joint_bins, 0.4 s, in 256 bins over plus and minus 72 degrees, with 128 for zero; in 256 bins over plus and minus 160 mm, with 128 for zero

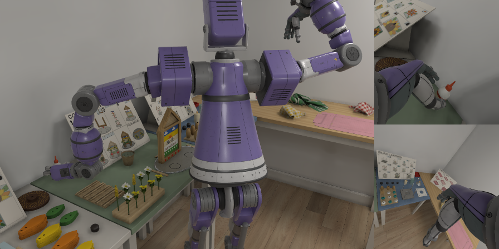R joints 136 83 -64 109 -82 112 -152, 301 -383 588, 0 0 -100, 100 0 0, 96, tips 15 -12 123, 21 106 124, 4 106 125, -13 107 122. L joints 47 80 -124 84 -24 -74 -106, 197 677 75, 87 33 -38, 35 -94 -1, 54, tips 15 -12 124, 23 -81 125, 6 -81 126, -10 -40 66. Torso joints 522. Base. Camera -1110 313 799, 91 -14 -39, -15 -99 0

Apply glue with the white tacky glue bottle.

128 128 128 128 128 128 128 255 128 128 128 128 128 128 128 128 128 128 128 128 127 122 129 121 131 130 129 144 128 128 128 128 128 128 128 128 128 128 128 128 128 128 128 128
